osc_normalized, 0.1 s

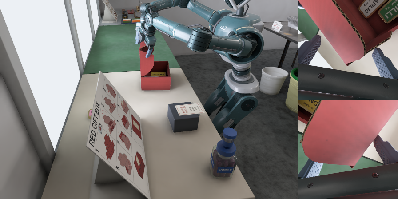R 579 -97 234, 13 26 -96, 59 75 28, 92. L 557 86 260, 29 -41 -86, -49 71 -51, 100. Base. Camera 437 1251 678, 7 -83 -55, -100 -7 -2

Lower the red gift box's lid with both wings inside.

[-0.040, 0.003, -0.022, 0.000, 0.000, 0.000, -0.52, -0.046, -0.008, -0.018, -0.030, -0.015, -0.041, -0.82, 0.000, 0.000, 0.000]
